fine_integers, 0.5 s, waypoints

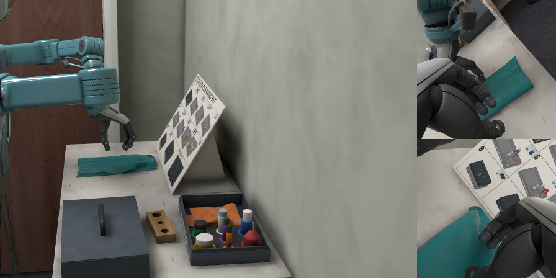R 476 -62 69, -2 -2 -100, 100 5 -2, 38, tips 15 20 124, 21 73 125, 4 73 125. L 434 82 136, 0 0 -100, 2 100 0, 20, tips 16 -29 124, 21 -64 125, 4 -64 125. Base. Camera 149 -1684 665, 34 88 -33, 94 -35 3
47600,-6236,6926,-21637,-22746,404,3789,1511,2026,12402,2095,7320,12530,440,7312,12529,43437,8193,13606,310,31389,-34,1976,1553,-2949,12404,2086,-6425,12526,395,-6425,12493,0,0,0

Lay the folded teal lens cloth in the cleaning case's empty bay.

46784,-6092,5253,-22548,-21850,113,3802,1470,2014,12379,2096,7294,12554,443,7319,12525,43428,8179,13616,309,31387,-36,2002,1547,-2961,12403,2086,-6419,12528,392,-6431,12490,0,3,0
